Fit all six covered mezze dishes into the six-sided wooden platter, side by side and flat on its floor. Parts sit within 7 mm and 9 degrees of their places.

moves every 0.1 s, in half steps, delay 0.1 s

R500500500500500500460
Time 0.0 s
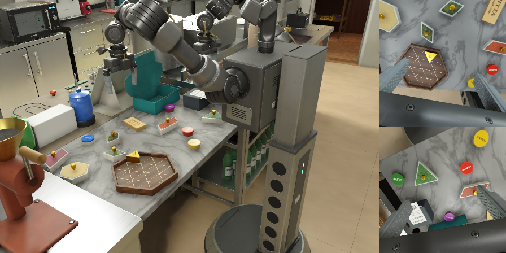C529 R514624607500600500434500425110e553545657 L430621553500600500566500575110e466546501

R503510504500504500460
R506528510500510500460
R511546517500518500460
R515560524500526500460
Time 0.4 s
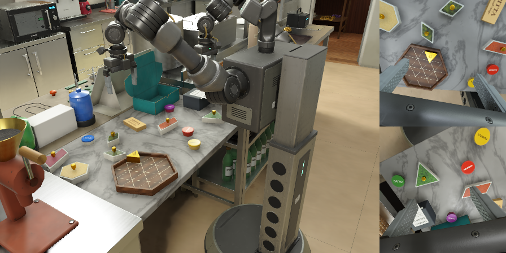C529 R514627608500600500430500428082e552546658 L430621553500600500566500575110e466546501

R516570529500532500466
R516574529500536500500
R517576527500536500500
R517576527500536500500
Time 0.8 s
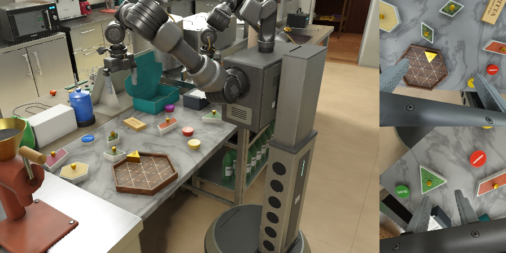C529 R518642614500600500416500447041e548555666 L430621553500600500566500575110e466546501

R516576529500536500500
R518578530500536500500
R518578530500536500500
R519576528500538500500
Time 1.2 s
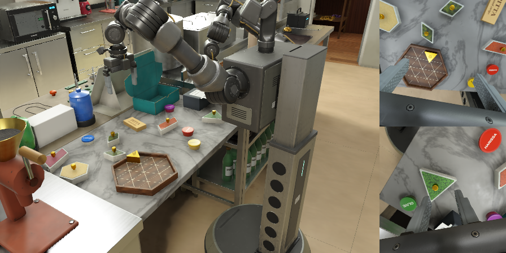C529 R521658620500600500405500470041e543566673 L430621553500600500566500575110e466546501

R515572526500536500500e486548522
R515566524500532500500
R512556520502524501500
R509542514502514501500
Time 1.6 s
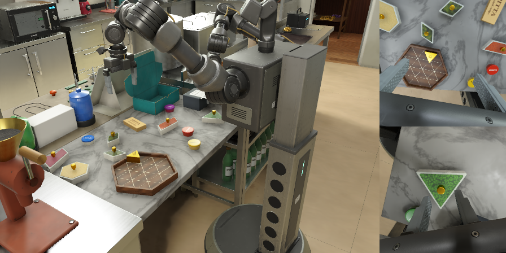C529 R524672625501600500400501492041e540577678 L430621553500600500566500575110e466546501

R503524506
R502510501499502502500
hold
R500500500500500500500
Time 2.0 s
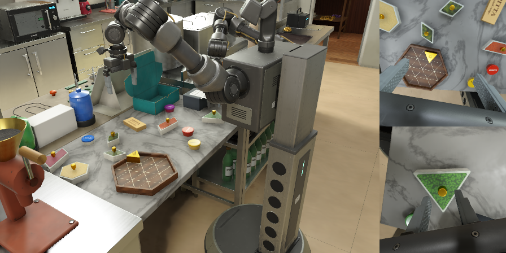C529 R525678626500600500400500499041e539582680 L430621553500600500566500575110e466546501

hold
hold
R500516500
R502532501
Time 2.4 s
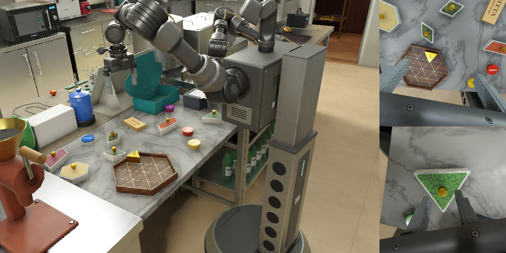C529 R525678626500600500400500499041e539582680 L430621553500600500566500575110e466546501

R502540501
R499538502
R500528500
R502518501
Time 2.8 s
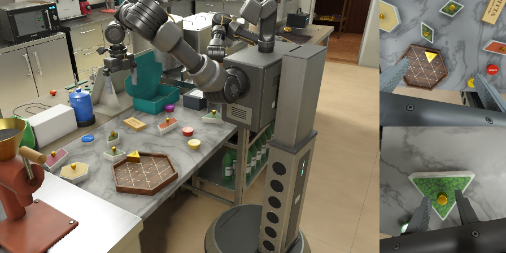C529 R525685626500600500400500499041e536589680 L430621553500600500566500575110e466546501

hold
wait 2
R500500500500500500460
hold
R501502498
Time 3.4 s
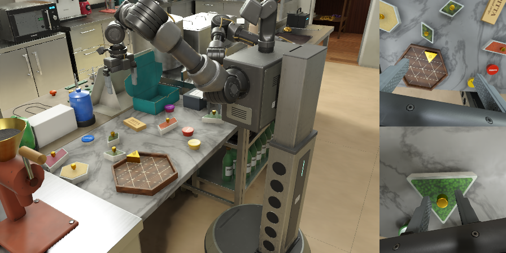C529 R525687627500600500400500499041e536591680 L430621553500600500566500575110e466546501

hold
hold
hold
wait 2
R500480500500506500500
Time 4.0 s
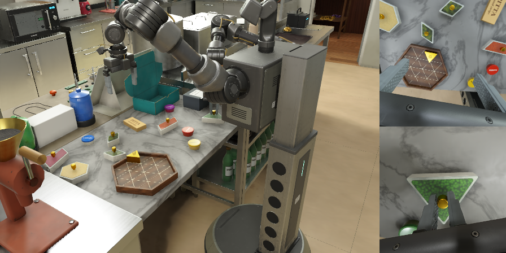C529 R525688626500600500400500499017e535591680 L430621553500600500566500575110e466546501

R500456500500514500500
R500432500500524500500
R502420501500528500500
R502426501500526500500
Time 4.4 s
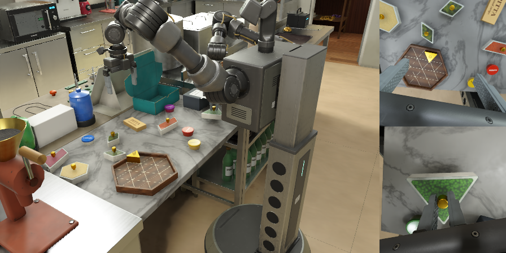C529 R525680626500600500400500508017e538584680 L430621553500600500566500575110e466546501

R500442500500518500500e525450500
R500468500500510500500e515470497
Re507488499
hold
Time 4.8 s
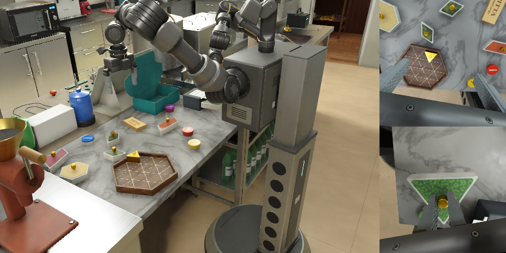C529 R525668626500600500402500522017e543574680 L430621553500600500566500575110e466546501

hold
hold
B500500502
B499500507
B499500515
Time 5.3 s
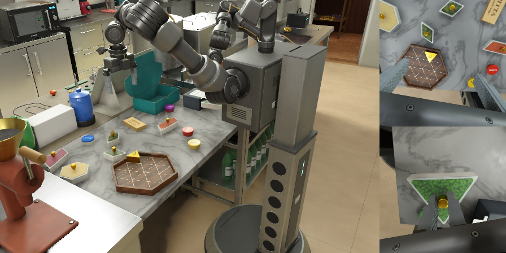C529 R525668626500600500402500522017e543574680 L430621553500600500566500575110e467546501

B498500524
R499498497 L502500496 B497500532
B496500539
L502498496 B496500546
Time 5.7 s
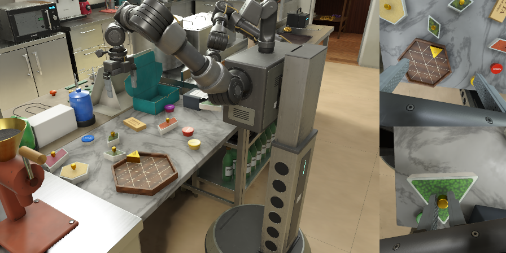C529 R522668622500600500401500516017e536574677 L432621543500600500560500580110e472546493

L501498498 B495500553
B494500559
R501498498 B494500563
L502500496 B494500569
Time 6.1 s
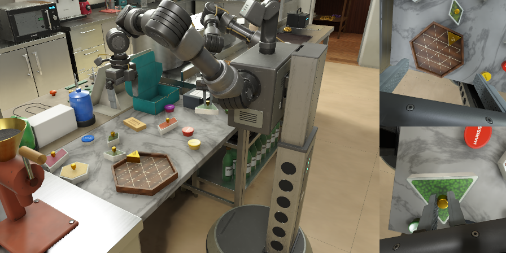C529 R516668611500600500400500500017e522574667 L439621519500600500548500588110e486546476

B493500573
R500498500 B493499577
B492499580
B492499581
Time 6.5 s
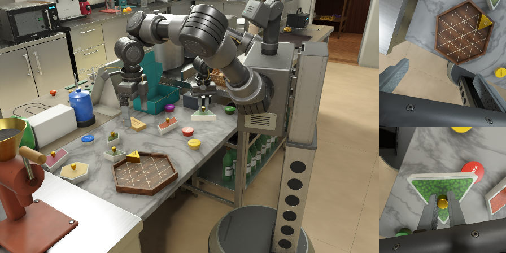C529 R510668594500600500402500479017e504574650 L455622487500600500527500596110e511546456

B492499584
B492499584
B492499583
B492499583
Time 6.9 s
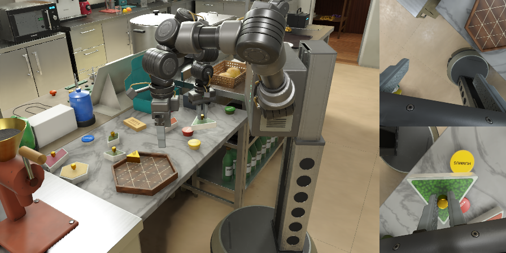C529 R509668576500600500409500458017e489574626 L478621460500600500506500600110e543546440

B493499582
B493499578
B493499574
B493499570
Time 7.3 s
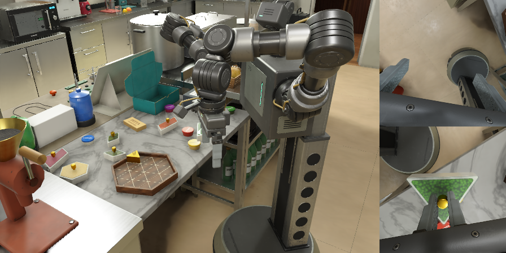C529 R512668554500600500424500435017e480574600 L515621433500600500478500598110e578546432

B494499567
B495499562
B495499556
B495499549
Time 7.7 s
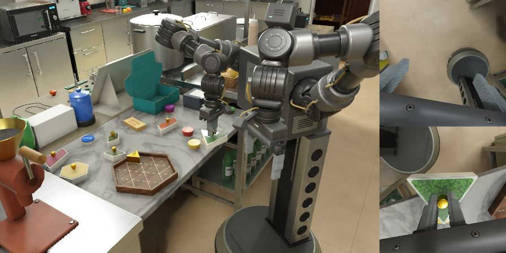C529 R519668538500600500439500421017e478574577 L545621421500600500459500591110e608546432

L498498504 B496500541
B497500534
B498500527
L497500501 B498500520
